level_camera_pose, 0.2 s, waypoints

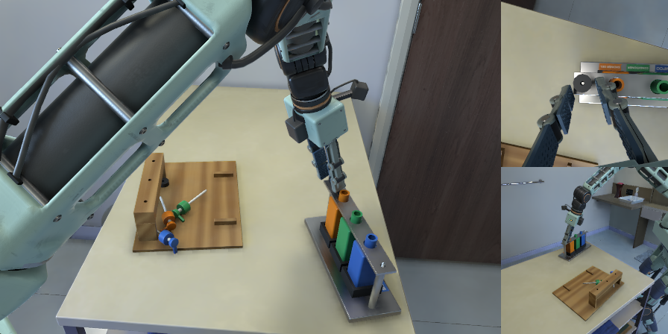R 162 483 668, 30 94 16, 47 0 -88, 35. Base. Camera 623, 1 57 82, 100 -2 0
R540621417530594516547500412035 B500500500

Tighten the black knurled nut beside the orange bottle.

R540618417526595514545501411035
